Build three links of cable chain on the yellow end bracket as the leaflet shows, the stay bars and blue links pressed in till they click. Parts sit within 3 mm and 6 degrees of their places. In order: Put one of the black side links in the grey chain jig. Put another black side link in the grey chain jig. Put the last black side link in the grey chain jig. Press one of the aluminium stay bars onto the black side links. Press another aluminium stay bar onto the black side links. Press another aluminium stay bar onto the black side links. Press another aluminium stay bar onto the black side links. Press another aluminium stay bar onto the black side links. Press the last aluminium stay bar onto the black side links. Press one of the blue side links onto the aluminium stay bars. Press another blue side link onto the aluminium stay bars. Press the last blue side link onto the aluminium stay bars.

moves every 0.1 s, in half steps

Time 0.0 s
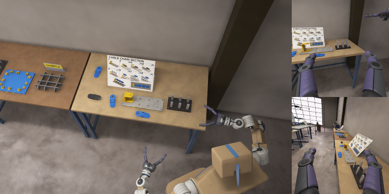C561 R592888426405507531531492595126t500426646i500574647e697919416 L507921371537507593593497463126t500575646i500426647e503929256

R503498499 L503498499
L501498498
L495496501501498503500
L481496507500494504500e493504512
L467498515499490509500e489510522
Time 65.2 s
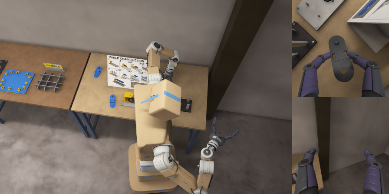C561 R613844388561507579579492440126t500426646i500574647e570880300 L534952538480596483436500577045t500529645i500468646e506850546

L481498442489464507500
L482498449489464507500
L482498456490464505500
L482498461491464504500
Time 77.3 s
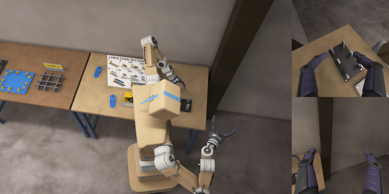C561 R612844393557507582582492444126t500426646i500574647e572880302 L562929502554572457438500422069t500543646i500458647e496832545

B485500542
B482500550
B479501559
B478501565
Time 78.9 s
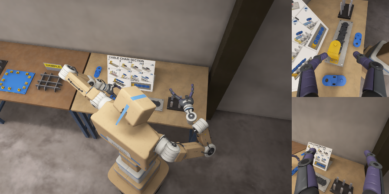C561 R552844456482507598598492518126t500426646i500574647e588880365 L440929497569572508512500401069t500543646i500458647e361832480

B487501537
B490500528
B494500517
B498500508
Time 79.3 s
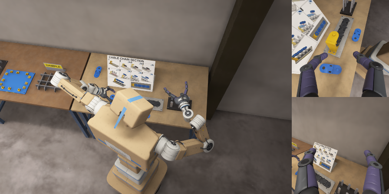C561 R542844460474507596596492527126t500426646i500574647e587880372 L427929491568572514520500402069t500543646i500458647e350832467

B499502506
B497504513
B495507524
B493510534
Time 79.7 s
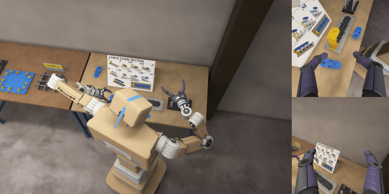C561 R536844464468507595594492532126t500426646i500574647e585880377 L419929488567572518526500403069t500543646i500458647e345832461

B491512543
B490514552
B488517560
B486519566
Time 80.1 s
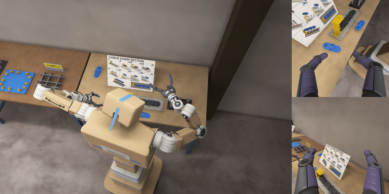C561 R517844472455507589589492545126t500426646i500574647e577880395 L398929480564572527539500408069t500543646i500458647e327832442

B485520573
B484521576
B483522580
B483522579
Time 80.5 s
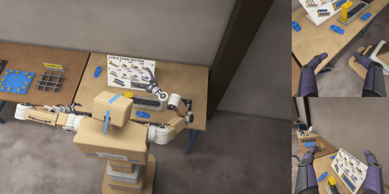C561 R479844480434507575574492566126t500426646i500574647e561880418 L362929458555572542561500421069t500543646i500458647e306832407

B483523581
B483522579
B483521578
B485520572
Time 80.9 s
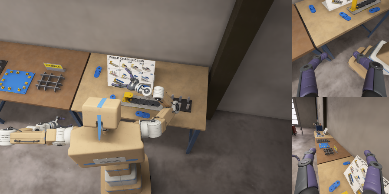C561 R448844480420507560559492580126t500426646i500574647e538880438 L339929434545572553576500435069t500543646i500458647e293832367

B486519568
B487517561
B489515555
B491513546
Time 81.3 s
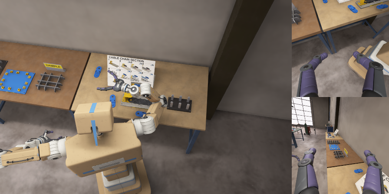C561 R419844473410507542542492591126t500426646i500574647e517880449 L321929406533572561588500452069t500543646i500458647e290832334

B492510536
B494508527
B497505517
hold
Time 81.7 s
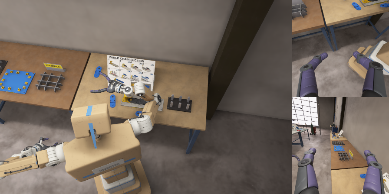C561 R409844469407507536535492593126t500426646i500574647e507880453 L316929395529572563591500458069t500543646i500458647e290832319

hold
hold
hold
hold
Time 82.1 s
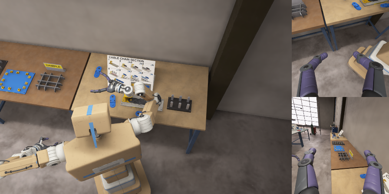C561 R410844469407507536535492593126t500426646i500574647e507880453 L316929395529572563591500458069t500543646i500458647e290832319

hold
hold
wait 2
R504498498497500501500
R504498498492500505500
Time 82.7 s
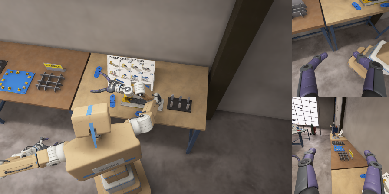C561 R410844469407507536535493593126t500426646i500574647e507880453 L316929395529572563591500458069t500543646i500458647e290832319

R503498499485502510500
R503500499476502513500
R503500499466502517500
R503500502457502521500
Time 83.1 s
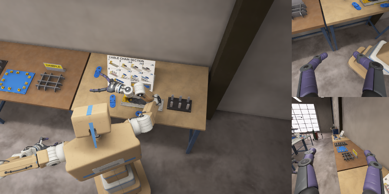C561 R409845470407505536536513592126t500426646i500574647e507883452 L316929395529572563591500458069t500543646i500458647e290832319

R502502504449504526500
R504502505442504530500e502526480
R506504506435504533500
R508506510428506538500
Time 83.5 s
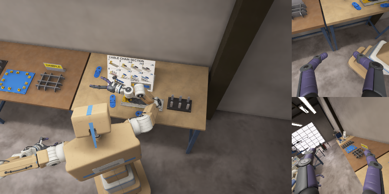C561 R410845471407500537530558576126t500426646i500574647e507888448 L316929395529572563591500458069t500543646i500458647e290832319

R511508513421506541500e503536469
R514510515414506546500e507536465
R518514520410506548500e507538462
R522518522407508553500e504538458
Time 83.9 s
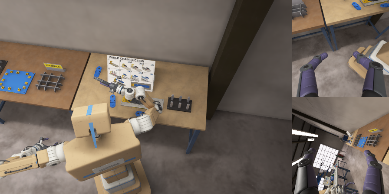C561 R412848475410495543506597524126t500426646i500574647e508895441 L316929395529572563591500458069t500543646i500458647e290832319

R526522527401508559500e506540452
R531528530397510562500e505538449
R536534533394510567500e505536445
R540540534395512570500e506534443
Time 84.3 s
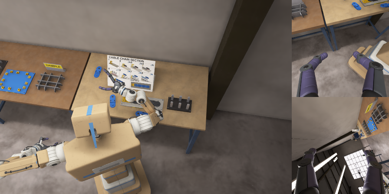C561 R417853481415492552467585460126t500426646i500574647e510903430 L316929395529572563591500458069t500543646i500458647e290832319

R548546536394514574500e507532439
R554554535395518577500e508528437
R559560534398520579500e509524435
R566566530401524583500e508522432
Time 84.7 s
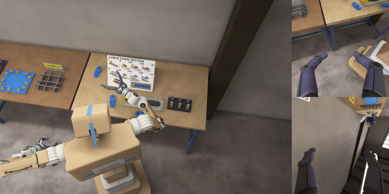C561 R429867491428496569431492428126t500426646i500574647e513909416 L316929395529572563591500458069t500543646i500458647e290832319

R571572526404528585500e508518432
R575580522407532588500e509514431
R581584516413536590500e509510428
R584584509421540588500e507506430
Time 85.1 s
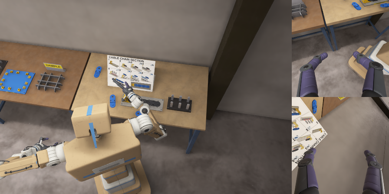C561 R443882496443506582447421469126t500426646i500574647e516912401 L316929395529572563591500458069t500543646i500458647e290832319

R588586502426544588500e506502431
R587584495432546585500e506498436
R590584487439550582500e506496436
R592584479445554579500e505492438
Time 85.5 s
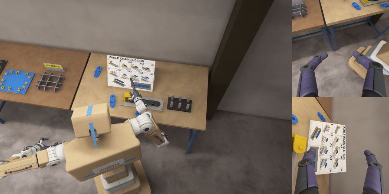C561 R465904495465525590518407532126t500426646i500574647e519911387 L316929395529572563591500458069t500543646i500458647e290832319

R588576474454554573500e505490442
R587572468459556571500e503488445
R585568465465556565500e503488448
R579560462472552558500e503488453
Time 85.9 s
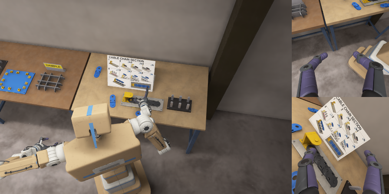C561 R484921489485540590574444537126t500426646i500574647e521908375 L316929395529572563591500458069t500543646i500458647e290832319

R575552461476550551500e501486456
R570546461479548546500e499486462
R563540461485546540500e502486466
R555534463488540535500
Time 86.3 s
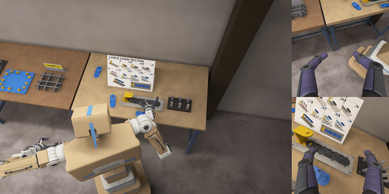C561 R499932480500551586597479512126t500426646i500574647e523904367 L316929395529572563591500458069t500543646i500458647e290832319

R549528466490536529500
R540520473492530521500e495494481
R531514479495522516500e501492487
R524510484497516512500e502494489
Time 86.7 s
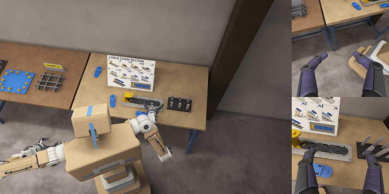C561 R507937474510556582600497491126t500426646i500574647e523902362 L316929395529572563591500458069t500543646i500458647e290832319

R515506490498510508500
R508502495
hold
hold
hold
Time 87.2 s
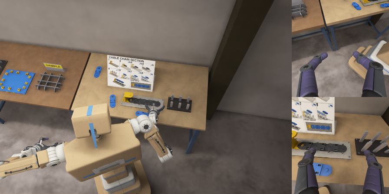C561 R509938472511558581599500486126t500426646i500574647e523901361 L316929395529572563591500458069t500543646i500458647e290832319

hold
hold
R503496499
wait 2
R514508499t500503500i500497500
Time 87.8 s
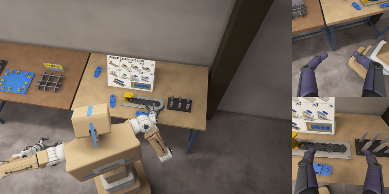C561 R509938472511558581599500486126t500426646i500574647e523901361 L316929395529572563591500458069t500543646i500458647e290832319

R528516500t500512500i500488500
R541526502502502501500t500512500
R550534502504502500500t500510500i500489500
R563542503507502500500t500507500i500490500
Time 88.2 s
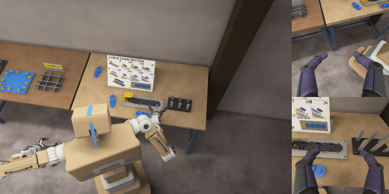C561 R517943473512556582599500485107t500438646i500561647e529898362 L317929395529572563591500458069t500543646i500458647e290832319

R571548506508502498500t500505500i500489500
R577552504508502498500t500505500i500489500
R577552504510502499500t500506500i500489500
R570548507507504500500t500507500i500489500
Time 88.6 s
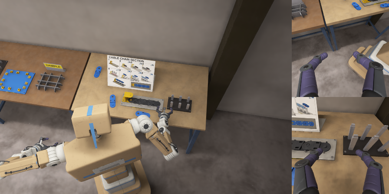C561 R533954474514551585599500484087t500445647i500548647e532896363 L317929395529572563591500458069t500543646i500458647e290832319

R564546511507504500500t500508500i500489500
R548536517505502499500t500508500i500489500
R533530522t500508500i500488500e504512535
R520522524t500508500i500488500e504510533
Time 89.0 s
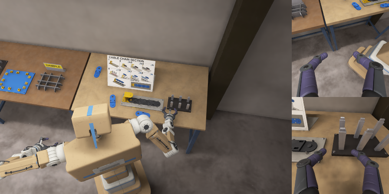C561 R543963478515547587599500483064t500455647i500535647e532899370 L317929395529572563591500458069t500543646i500458647e290832319

R511512521t500507500i500494500e499508525
R503506511t500511500i500495500e498506515
R500502504t500512499e499502506
Rt500504499i500492498e501502503
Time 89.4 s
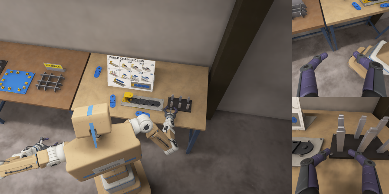C561 R545965481515547587598500483044t500467646i500528647e532901374 L317929395529572563591500458069t500543646i500458647e290832319

Rt500513496i500478492
Rt500505499i500494498
Rt500502501i500507502
R502500501t500501502i500503504
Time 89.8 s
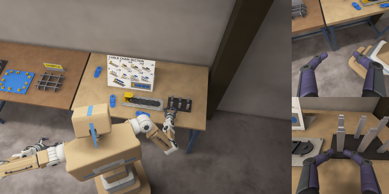C561 R545965481515547587598500483027t500475645i500518644e532901374 L317929395529572563591500458069t500543646i500458647e290832319

R502506515i500500502
R504512528t500504500
R504512528t500505500i500495500
R505508519i500495500
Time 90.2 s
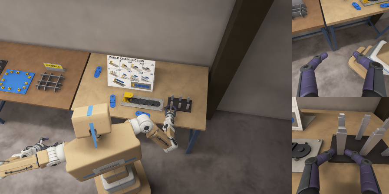C561 R545968486515547587599500483023t500478646i500518646e531903379 L317929395529572563591500458069t500543646i500458647e290832319

R504504509t500504500i500495500
R501500503t500504500i500498500
R500498500t500505500i500501500
Rt500505498i500489496
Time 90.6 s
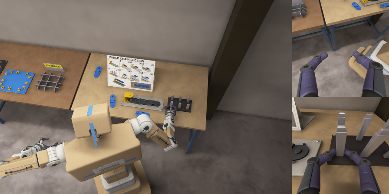C561 R545968487515547587598500483018t500482646i500517647e531903380 L317929395529572563591500458069t500543646i500458647e290832319

Rt500517492i500470485
Rt500528484i500456471
Rt500531482i500454467
Rt500531481
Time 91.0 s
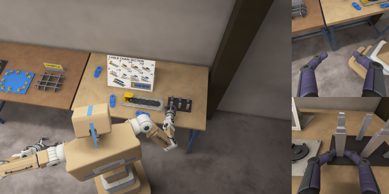C561 R546968487515547587598500483013t500484645i500514646e531903380 L317929395529572563591500458069t500543646i500458647e290832319

Rt500531482
hold
hold
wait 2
R499498497
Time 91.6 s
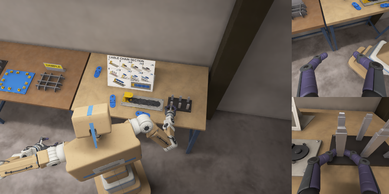C561 R545968487515547587598500483013t500485645i500514646e531903380 L317929395529572563591500458069t500543646i500458647e290832319

hold
hold
hold
R499480497
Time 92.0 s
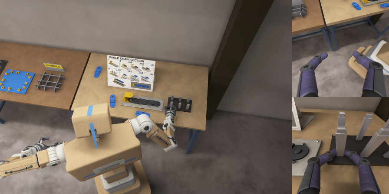C561 R545968487515547587598500483013t500485645i500514646e531903380 L317929395529572563591500458069t500543646i500458647e290832319

R494466499
R478462501
R458466503
R433472506e480512490
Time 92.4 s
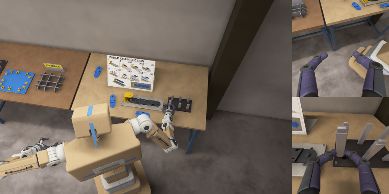C561 R542962488515548587598500483013t500485645i500514646e531902377 L317929395529572563591500458069t500543646i500458647e290832319

R412480510e464522497
R400486510e450530502
R395490511503502499500e440534506
R395492511
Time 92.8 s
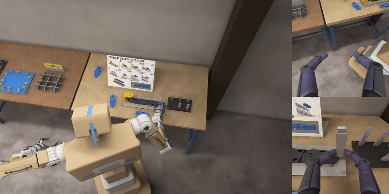C561 R519959490516547587598500482013t500485645i500514646e521908377 L317929395529572563591500458069t500543646i500458647e290832319

R395494511
R394496513
R391496514
R393498515
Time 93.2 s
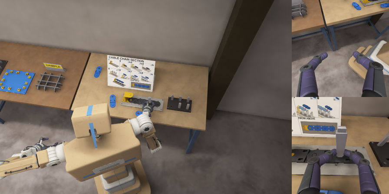C561 R496958493516547587598500482013t500485645i500514646e504915381 L316929395529572563591500458069t500543646i500458647e290832319

R396498517
R403500521e424510536
R413504524
R436510532
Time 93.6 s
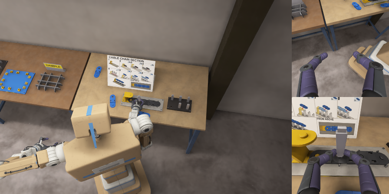C561 R474959498516547587598500482013t500485645i500514646e487917388 L316929395529572563591500458069t500543646i500458647e290832319

R457514537
R477514535
R492512525
R500506516
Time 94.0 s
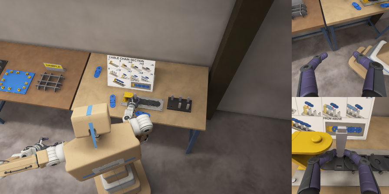C561 R468962505517547587598500481013t500485645i500514646e481916396 L316929395529572563591500458069t500543646i500458647e290832319

R501502505
hold
R503498499
hold
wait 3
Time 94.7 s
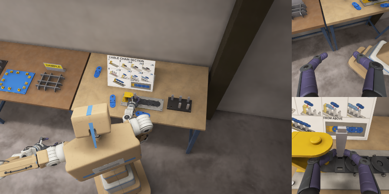C561 R467962506516547587598500482013t500485645i500514646e480916397 L316929395529572563591500458069t500543646i500458647e290832319

hold
R504498498
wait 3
R503502499501502498500
R504506498504504498500
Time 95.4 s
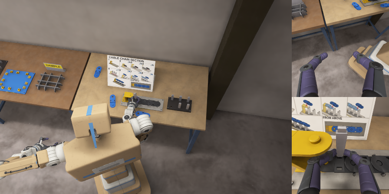C561 R468963506518546587598499481013t500485645i500514646e480916397 L316929395529572563591500458069t500543646i500458647e290832319

R501508498
R501510498
R503512499
R504514498
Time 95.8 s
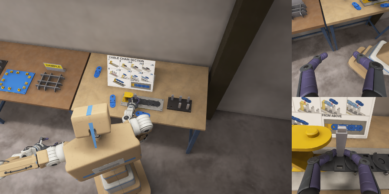C561 R468966506518545587598499480013t500485645i500514646e479916398 L316929395529572563591500458069t500543646i500458647e290832319

R501514498
R502520497
hold
hold
